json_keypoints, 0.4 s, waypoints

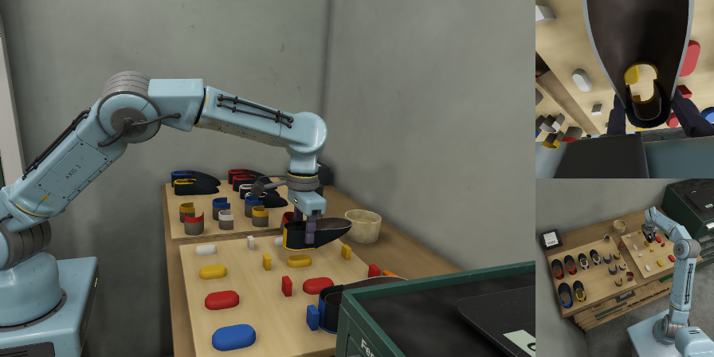R 642 -151 101, -1 0 -100, 1 -100 0, 50. Camera 357 -820 416, 29 92 -28, 96 -29 3
{"arm": {"points": [642.7, -150.1, 221.0, 641.2, -115.6, 100.8, 642.0, -185.5, 101.1]}}

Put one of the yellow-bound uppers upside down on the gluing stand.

{"arm": {"points": [649.0, -134.8, 198.7, 649.2, -102.4, 78.5, 649.0, -169.0, 79.0]}}
